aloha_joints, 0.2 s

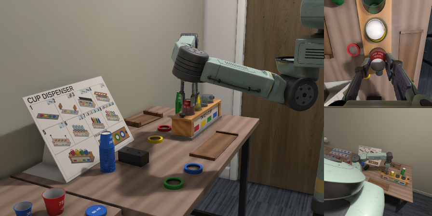R joints -40 105 79 111 72 94 23, 650 -138 148, 0 0 -100, -99 12 0, 40. Torso joints 617. Base. Camera 125 1189 507, 42 -87 -26, -90 -44 -1
[-0.698, 1.831, 1.379, 1.938, 1.262, 1.648, 0.410, 0.33, 0.617, 0.000, 0.000, 0.000]

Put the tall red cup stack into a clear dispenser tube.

[-0.698, 1.830, 1.381, 1.939, 1.263, 1.647, 0.409, 0.46, 0.617, 0.000, 0.000, 0.000]
